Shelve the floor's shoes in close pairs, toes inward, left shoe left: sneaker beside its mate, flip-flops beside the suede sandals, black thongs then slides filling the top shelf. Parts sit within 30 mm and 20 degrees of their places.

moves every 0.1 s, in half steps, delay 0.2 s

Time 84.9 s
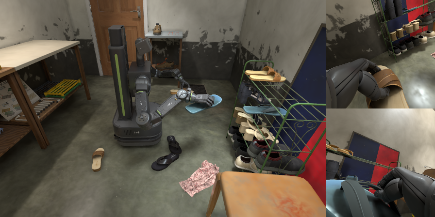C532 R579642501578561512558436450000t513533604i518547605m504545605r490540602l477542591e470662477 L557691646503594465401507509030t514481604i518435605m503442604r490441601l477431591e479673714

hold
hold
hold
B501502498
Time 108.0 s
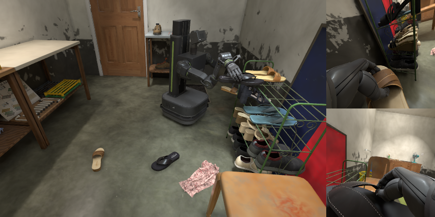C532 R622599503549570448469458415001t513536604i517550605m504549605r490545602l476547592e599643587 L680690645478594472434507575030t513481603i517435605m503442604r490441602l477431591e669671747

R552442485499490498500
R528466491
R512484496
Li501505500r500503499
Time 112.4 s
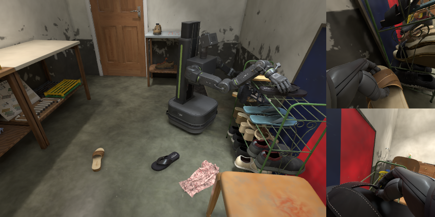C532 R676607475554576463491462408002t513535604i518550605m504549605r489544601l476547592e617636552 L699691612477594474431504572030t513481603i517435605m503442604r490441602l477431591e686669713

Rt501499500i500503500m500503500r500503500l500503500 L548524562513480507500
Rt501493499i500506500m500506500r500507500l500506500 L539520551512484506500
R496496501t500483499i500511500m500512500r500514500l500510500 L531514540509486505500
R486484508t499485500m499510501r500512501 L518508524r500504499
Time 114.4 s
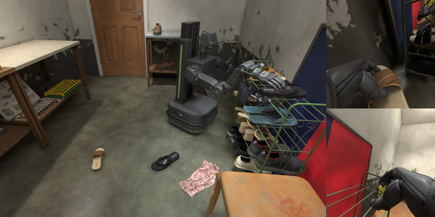C532 R652596460563566458504444417042t512512604i518567606m503567605r489567602l477569592e607638543 L711698627475595479420492560030t513481603i517435605m503442604r490441601l477431591e684661723

hold
hold
R497498502
Lr500502500
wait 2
B499499500
Lr500503499 B496494500
B490483500
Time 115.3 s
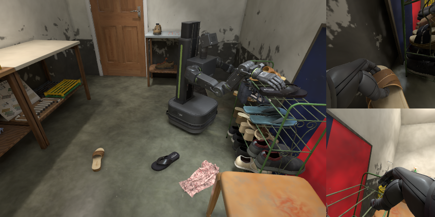C532 R652596461563566458504444417042t512512604i518567606m503567605r489567602l477569592e607639543 L711698627475595479420492560030t513481603i517435605m503442604r489441602l477431591e684661723

B484470500
B478460500
B474453499
B471448499
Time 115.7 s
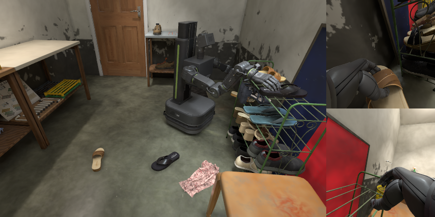C532 R642596457563566458504444417042t512512604i518567606m503567605r489567602l477569592e599639540 L701698623475595479420492560030t513481603i517435605m503442604r489441601l477431591e677661721

B470447500
B472450500
B475456499
B480463499
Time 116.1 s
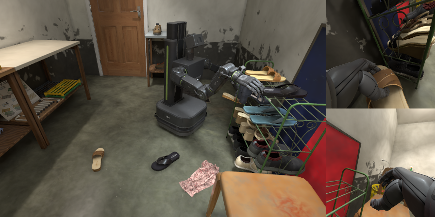C532 R617596449563566458504444417042t512512604i518567606m503567605r489567602l477569592e575639532 L676698615475595479420492560030t513481603i517435605m503442604r489441601l477431591e653661712

B486473500
B492486500
hold
hold
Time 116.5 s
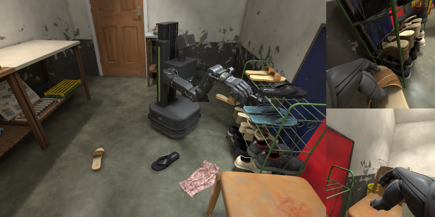C532 R601596443563565458504444417042t512512604i518567606m503567605r489567602l477569592e558639525 L661698609475595480420492560030t513481603i517435605m503442604r489441601l477431591e636662706

hold
hold
hold
hold
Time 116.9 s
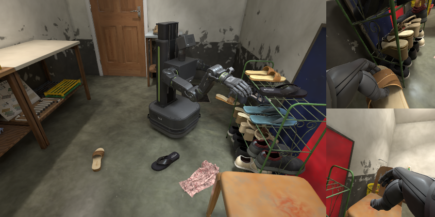C532 R601596443563566458504444417042t512512604i518567606m503567605r489567602l477569592e557639525 L661698609475595479420492560030t513481603i517435605m503442604r489441601l477431591e635662705

hold
Re477506483
Re450510465
Re432508454 Lr501502500
Re423506456
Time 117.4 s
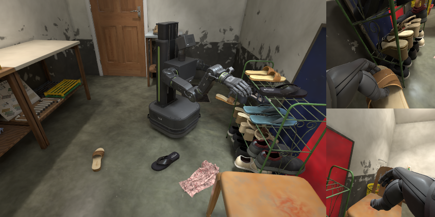C532 R601596443563566458504444417042t512512604i518567606m503567605r489567602l477569592e556639525 L661698609475595479420492560030t513481603i517435605m503442604r489441601l477431591e635661706

Re421496457
R498500501e421486460
R494510502500498500500e426496469
R484534505501498504500e440518481
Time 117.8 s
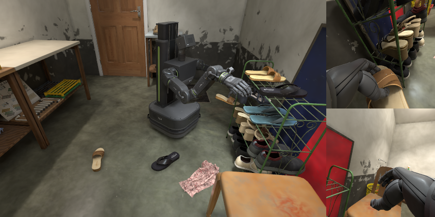C532 R601596443562566458504443418042t512512604i518567606m503567605r489567602l477569592e543640517 L661698609475595479420492560030t513481603i517435605m503442604r490441601l477431591e635661706

R475564510499498508500e447548490
R467590513498500514500e443570498
R461608515495500516500
R458618517496500518500
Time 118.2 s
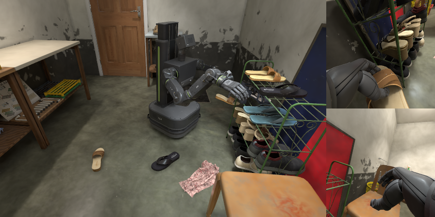C532 R598603444561567458506443418042t512512604i518567606m503567605r489567602l477569592e532642513 L661698609475595479420492560030t513481603i517435605m503442604r490441601l477431591e635661706

R455622520496498518500
R453622521498498520500
R453622521496498521500
R453622521496500521500
